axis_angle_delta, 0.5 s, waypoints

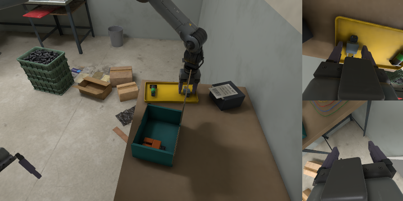R 328 -234 117, 71 3 -71, 1 -100 -3, 94. L 489 510 23, 0 0 -100, -84 -55 0, 61. Base. Camera 729 -185 651, -39 59 -70, 83 56 1

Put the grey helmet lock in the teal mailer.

right position: 0.0 0.0 0.0
left position: 0.0 0.1 0.0; rotation: 0.64 -0.75 0.17 0.1; gripper: 2.1
